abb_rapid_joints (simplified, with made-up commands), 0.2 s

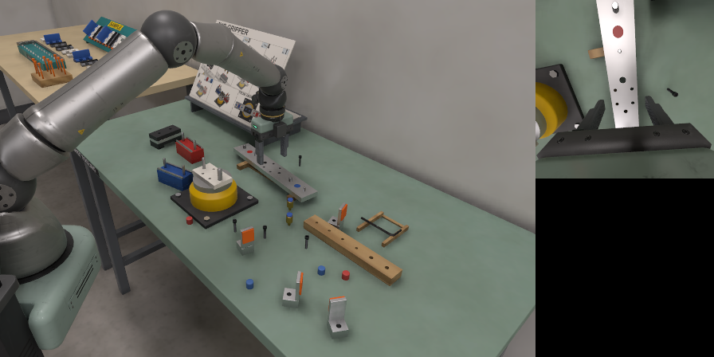R joints 57 55 22 71 -21 58 -69, 495 -460 868, 0 0 -100, 59 -80 0, 72. Torso joints 512. Base. Camera -528 -466 1433, 85 2 -53, 2 -100 0
MoveAbsJ [57.3,54.8,21.5,71.0,-21.0,57.8,-69.4], v10, fine, tool0;
g_MoveTo 72.1;
Set_torso [511.8];
Set_base [0.0,0.0,0.0];

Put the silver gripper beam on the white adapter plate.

MoveAbsJ [57.2,55.2,21.3,71.2,-21.1,57.1,-69.2], v30, fine, tool0;
Set_base [-0.1,-0.1,0.0];
